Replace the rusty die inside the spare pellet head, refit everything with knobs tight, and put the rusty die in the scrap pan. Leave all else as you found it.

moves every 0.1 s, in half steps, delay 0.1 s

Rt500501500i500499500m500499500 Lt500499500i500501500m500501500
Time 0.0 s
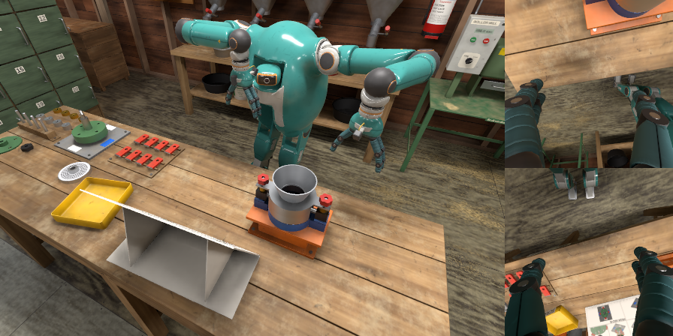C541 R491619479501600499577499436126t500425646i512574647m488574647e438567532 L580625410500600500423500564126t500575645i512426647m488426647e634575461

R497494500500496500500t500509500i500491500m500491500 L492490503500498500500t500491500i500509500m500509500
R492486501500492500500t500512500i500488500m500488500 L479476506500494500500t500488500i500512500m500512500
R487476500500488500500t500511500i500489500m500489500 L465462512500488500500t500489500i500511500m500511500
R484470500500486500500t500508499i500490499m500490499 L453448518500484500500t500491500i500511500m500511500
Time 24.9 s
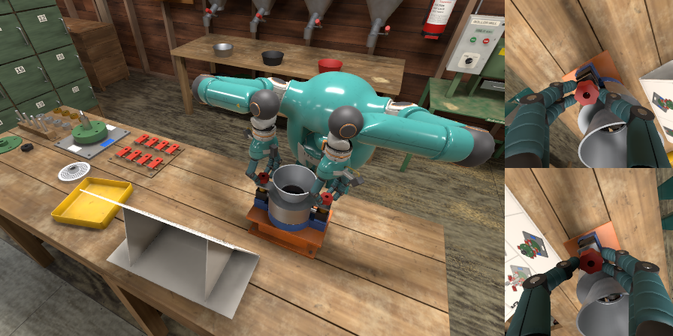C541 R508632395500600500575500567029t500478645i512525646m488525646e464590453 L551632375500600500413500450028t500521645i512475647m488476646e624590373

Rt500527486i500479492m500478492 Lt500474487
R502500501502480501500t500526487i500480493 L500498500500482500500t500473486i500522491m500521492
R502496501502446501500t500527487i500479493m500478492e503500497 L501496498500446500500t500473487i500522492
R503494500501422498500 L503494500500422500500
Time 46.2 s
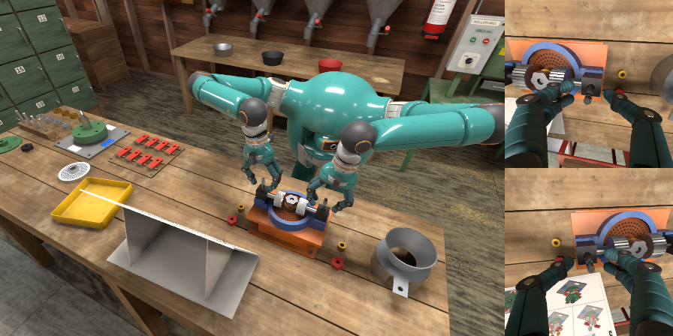C541 R509640396513599494589486456043t500469646i512530647m488529647e459591460 L551640375488599507589514456043t500531646i512471647m488470646e632578379

R499530502 L500530500
R499514502 L500514500
R500504500
hold
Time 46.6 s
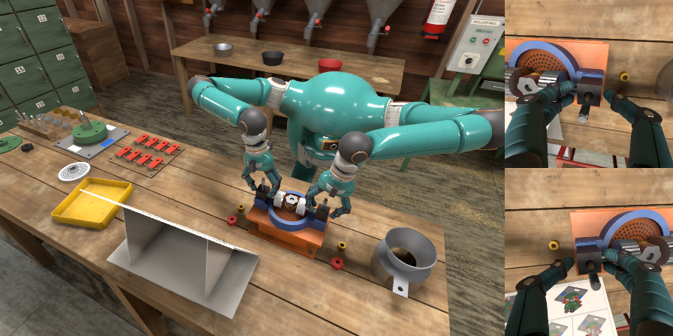C541 R509645396513599494589486456043t500469646i512530647m488529647e458594459 L551646375488599507589514456043t500531646i512471647m488470646e632581377

hold
Rt500505500i500495500m500496500 Lt500495500i500504500m500504500
Rt500506500i500494500m500495500 L500500500i500505500m500505500
Rm500495500 Lt500495500
Rt500506500i500494500m500495500 Lt500495500i500505500m500505500
Rt500501500i500494500m500495500 Lt500499500i500505500m500505500
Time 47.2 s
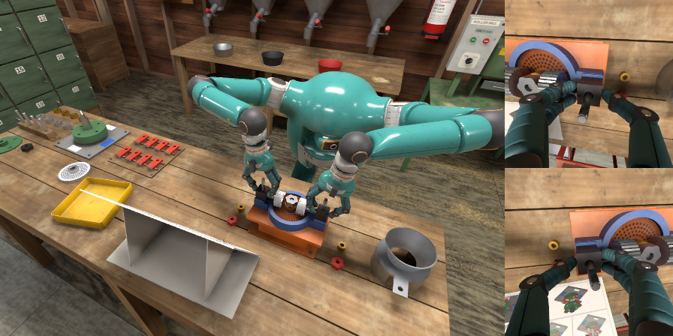C541 R509645395513599494589486456034t500474646i512525647m488526647e458594459 L551646375488599507589514456035t500526646i512475647m488474646e632581377

Ri500494500m500495500 Li500505500
Rt500502499i500498499m500499500 Lt500498499i500501500m500501500
Rt500514496i500491497m500492498 Lt500486496i500508498m500507498
Rt500525490i500483493m500484494 Lt500475490i500516494m500515494
Rt500532485i500476490m500477491 Lt500468486i500523491m500522492
R500498500 L500498500t500470486m500522492
R500482500 L500482500m500522492
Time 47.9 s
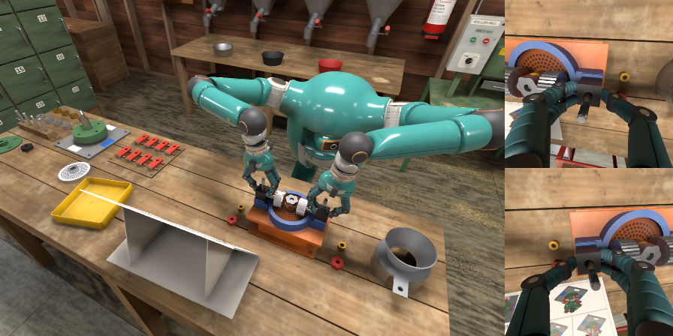C541 R508645395513599494589486456029t500476645i512522647m488522647e458594459 L552646375488599507589514456029t500524645i512478647m488478646e632581377

R500460500498500499500t500530486 L500460500500500503500i500523491
R497432500497502497500i500475490 L501434498t500472487m500523491
R496406502495502496500e508460512 L503410500500498506500
R496390502495502496500t500528487m500476490e512456510 L504396498502498507500
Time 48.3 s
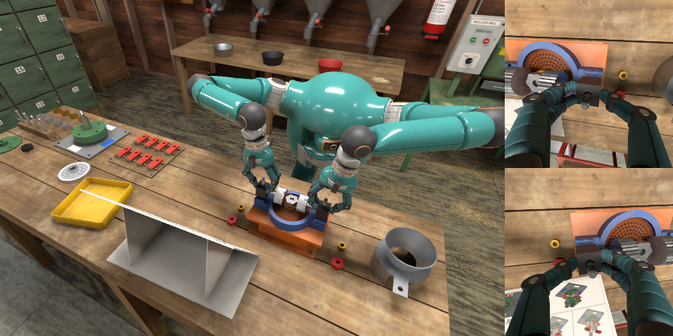C541 R508639395514599494589485456028t500478645i512523647m488523647e458592460 L552639375487599507589514456028t500522645i512477647m488477647e633579378

R495390503497498495500e515458507 L505394497502504507500
R489416506498480496500 L512420495502520504500
R487446512498462496500 L520450496503538503500
R484476515500448497500 L522474496502552501500e504504498
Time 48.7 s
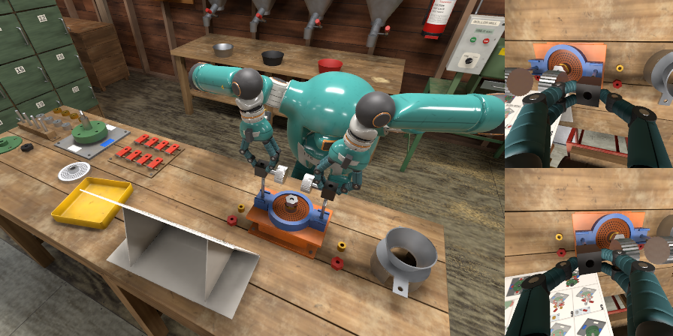C541 R507619396516598493591482462028t500478645i512523647m488523647e461584461 L553619374484598509585518451028t500522645i512477647m488477647e635573381

R483490514500442497500 L522486496502558501500e503506497
R483496514500440497500 L521492497502560501500e502510494
R481496516500440497500 L524498497500560500500e502516491
R483496517500440497500 L525498495500560500500e501514493
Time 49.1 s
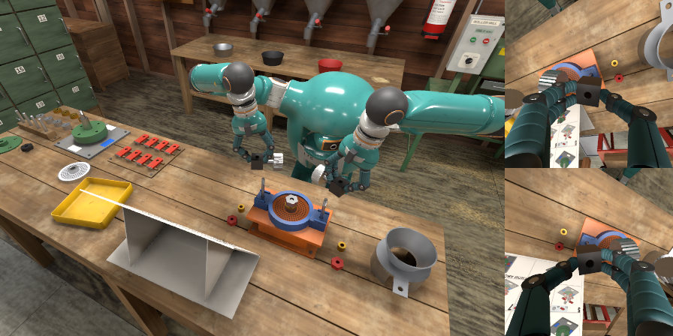C541 R504616399519598500598481497028t500478645i512523647m488523647e460586461 L557616373489598515562519424028t500522645i512477647m488477647e635575380

R483498517500440497500e499496504 L525500495502560501500t500473488i500525490m500524490e502512494
R483500517500440500500e501488508 L523500498502560501500e501510496
R483500517500440500500e501486508 L523502498502560501500e498510496
R486504517501440498500e502484510 L521504500502558501500e500512494
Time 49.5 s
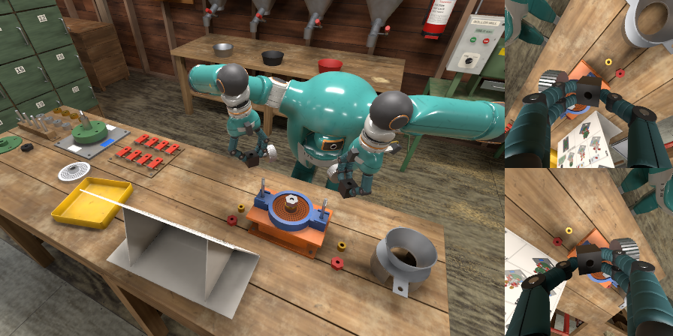C541 R499617403516598509587482546028t500478645i512523647m488523647e460585461 L563617372497598518516518403028t500522645i512477647m488477647e635578379

R487506518503440497500e502484510 L521506500500560500500e500510494
R490510518503440497500e502484510 L521512503501560498500e500512494
R491518519503444497500e498496509 L522518506504556498500e504514493
R495546527505464494500e484518513 L525548514507536498500e516524490
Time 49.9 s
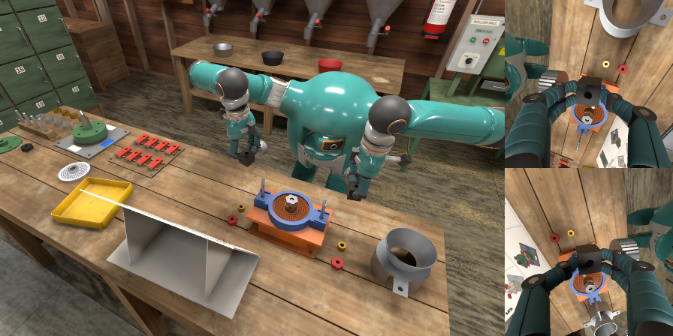C541 R496620407511598516557481580028t500478645i512523647m488523647e460582463 L568620372505598518471518406028t500522645i512477647m488477647e636580378

R498576536510486495500e473534519 L529576522510512495500e529532491
R504592538512498495500e474538517 L526592528511502494500e528538490
R512592535511500494500e478538513 L519594530511500496500e520538489
R514594530510500495500e482538506 L515596529512500495500e515538489
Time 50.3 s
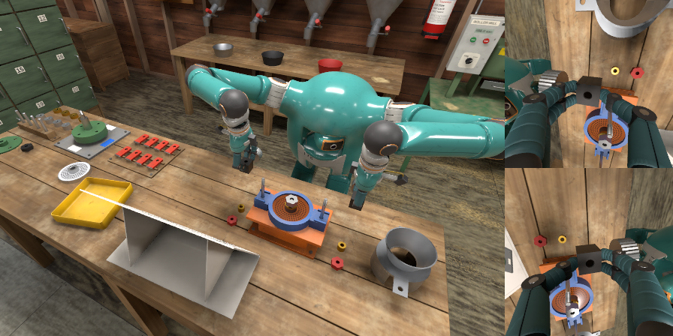C541 R496635414511597522543475587028t500478645i512523647m488523647e456588467 L574636376511597521457524413028t500522645i512477647m488477647e641587376

R510594525510502495500e486538501 L514592523510500495500e506536490
R507588519e489538498 L510588516507500495500e504536490
R505578512504500498500e490540496 L505578510e501536490
R503564505 L502564507503500500500e497530492
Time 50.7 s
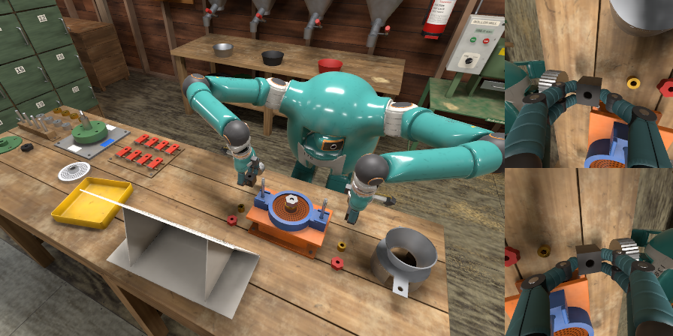C541 R498655419514595528542469585028t500478645i512523647m488523647e452597468 L577655381514595527458530415028t500522645i512477647m488477647e643596373

R500552503t500527488i500474489m500475489 L502550504e497520495
R499536502 L502536501e498516496
R500524500 L500524500e497508497
R502508501 L500510500
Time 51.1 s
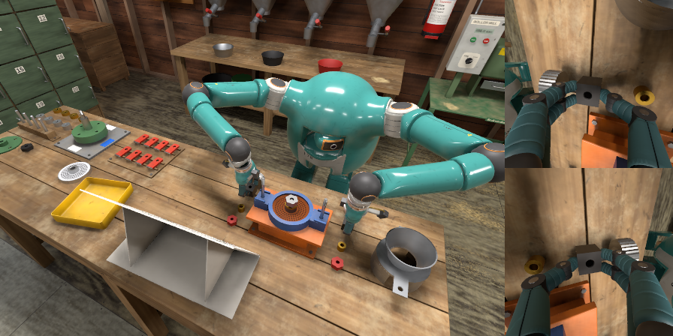C541 R498670420514595528542469585028t500478645i512523647m488523647e451603467 L577670382514595528458531415028t500522645i512477647m488477647e642601372

hold
R500498500
hold
R500502500500500500500t500521492i500480492m500481492 L500506500500500500500t500480492i500520492m500519493
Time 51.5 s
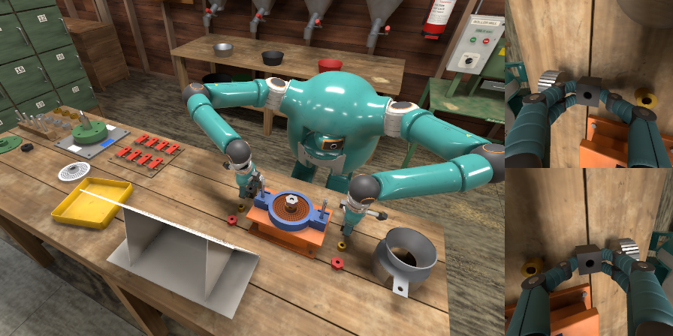C541 R498671420514595528542469585028t500478645i512523647m488523647e451604466 L577671382514595528458531415028t500522645i512477647m488477647e642601372

Rt500507498i500493498m500493498 Lt500493498i500507498m500507498
Rt500499500i500501500m500501500 L501504498t500501500i500499500m500499500
Rt500498500i500502500m500502500 Lt500502500i500498500m500498500
R498500499502502501500t500497500i500503500m500503500 Lt500504500i500498500m500498500
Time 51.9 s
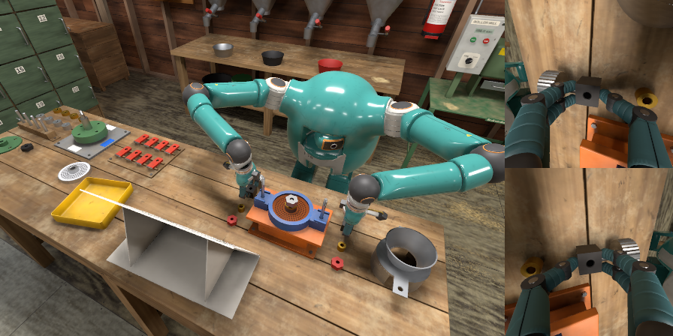C541 R499671421514595527542469585031t500477645i512525647m488525647e451604467 L577671382513595528458531415031t500523645i512475647m488475647e642601372

Rt500496500i500503500m500503500 L500502500500502500500t500505500i500497500m500497500
R500496500t500493500i500505499m500505499 L500498500t500506501i500495500m500496500
R500482500t500495500i500503499m500503499 L500482500500500500500m500495500
R500464500 L500462500i500497500m500497500
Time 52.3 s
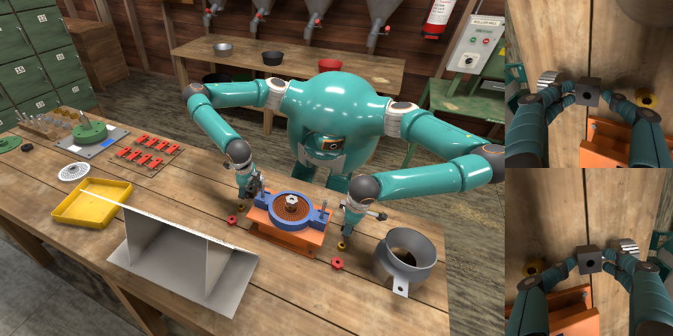C541 R498671420514595528543469585040t500471645i512529647m488529647e451604466 L577671382514595528457531415040t500529645i512471647m488472647e642602372

R500444500496498502500 L502444501496498502500i500500499m500499500
R500430497489498504500 L498430499490498505500
R496424480482498508500 L487424484482500508500i500501500
R492428461477500512500 L474426469475500510500
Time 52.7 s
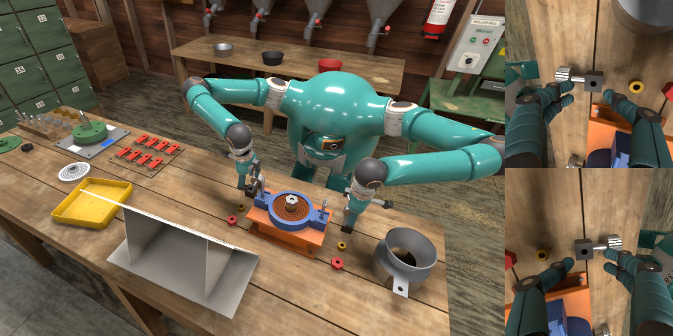C541 R498658419511597522543475587043t500469645i512530647m488530646e451599469 L577658381511597523457525413043t500530646i512470646m488470647e644596373

R490442438473500513500 L460440455473500513500
R493456425473500513500e520476477 L445456450473500513500
R515472428481500510500e527480463 L434472466481500510500e453480499
R534486442490500505500e532490451 L433486489490500505500
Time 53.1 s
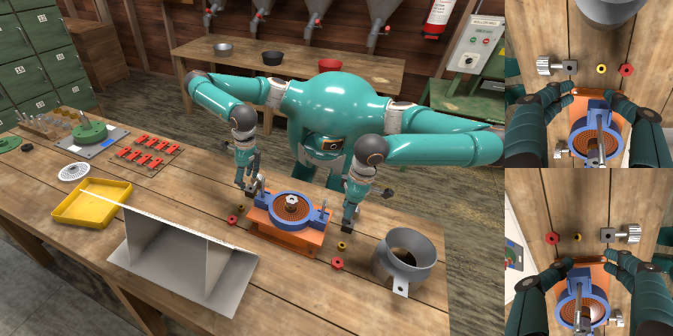C541 R497646405502600503544496590043t500469645i512530647m488530646e454593467 L567646372502600503456504410043t500530646i512470647m488470647e641591374

R542496457e531492455 L439496506
R543504471497500500500e527496463 L452504516497500500500
R537504482 L463504518
R526502488 L474502515
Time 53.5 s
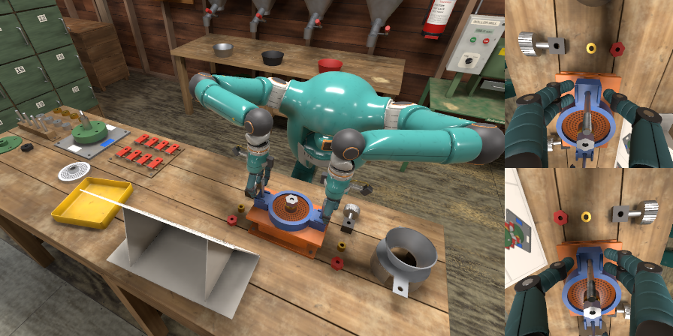C541 R506645396500600500544500590043t500469645i512530647m488530646e461591457 L554646373501600500456500410043t500530646i512471647m488470647e629588374

R514502493 L485500508
hold
R500500500 L500500500
hold
R500502500t500495500i500505500m500505500 L500502500t500504500i500496500m500497500
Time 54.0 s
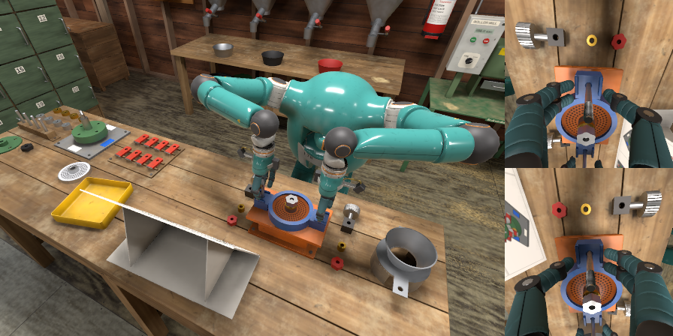C541 R508645395500600500544500590043t500469645i512530647m488530646e463591454 L551646375500600500456500410043t500530646i512471647m488470647e626588374

R500508500t500490500i500509500m500509500 L500510500t500510500i500490500m500491500
R502516501500502500500 L498518499i500491500
R502522501 L498522499
R502524501 L500524500
